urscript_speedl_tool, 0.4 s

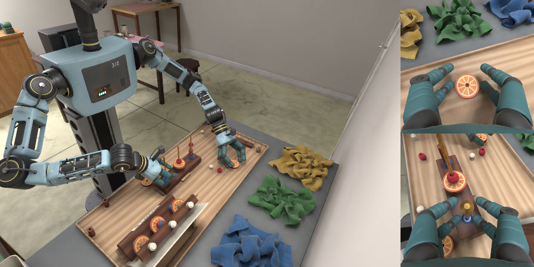R -103 672 583, 55 75 36, 55 0 -84, 30, tips 19 -23 131, 19 23 131, -19 18 129, -19 -19 129. L 166 703 688, 43 62 -66, -84 0 -54, 46, tips 19 31 131, 19 -31 131, -19 -33 131, -19 34 131. Base. Camera 736, 2 63 78, 100 -2 0

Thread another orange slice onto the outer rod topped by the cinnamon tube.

speedl(in_tool([-0.075, 0.007, -0.103, 0.04, 0.00, -0.05]), a=5) # right
rq_move(186) # right
set_thumb([0.000, 0.000, 0.000]) # right
set_index([0.000, 0.000, 0.000]) # right
set_middle([0.000, 0.011, 0.006]) # right
set_ring([0.000, -0.007, 0.005]) # right
speedl(in_tool([0.000, 0.000, 0.000, 0.00, 0.00, 0.00]), a=5) # left
rq_move(184) # left
set_thumb([0.000, -0.014, 0.000]) # left
set_index([0.000, 0.013, 0.000]) # left
set_middle([0.000, 0.007, 0.000]) # left
set_ring([0.000, -0.007, 0.000]) # left
set_base([0.000, 0.000, 0.000])
